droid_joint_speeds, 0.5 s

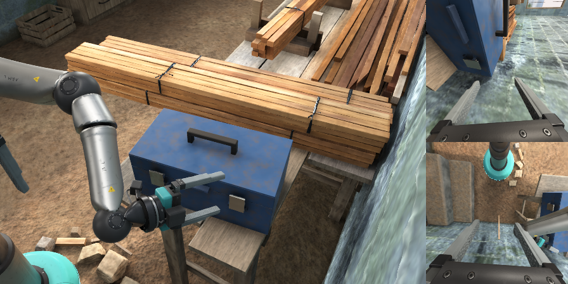R joints 126 11 -100 75 -55 97 -117, 401 18 425, 0 0 -100, 0 100 0, 80. L joints 88 25 -120 71 30 -95 44, 591 325 229, 47 84 -27, -6 33 94, 80. Torso joints 246. Camera 817 -65 831, -37 61 -70, 86 51 -1

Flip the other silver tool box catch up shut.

done
